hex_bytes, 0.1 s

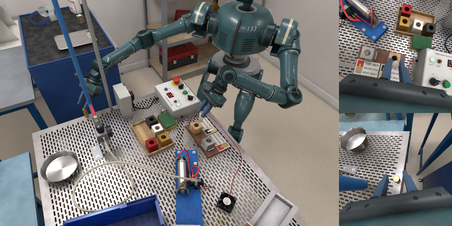R -422 806 811, -45 73 -50, -75 -1 67, 39. L 152 762 719, -43 87 -23, -46 0 89, 19. Base. Camera 892, 0 73 68, 100 -1 0

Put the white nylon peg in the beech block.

7BF7FF848800800800AE582D8028477F88067FDFFF800800800
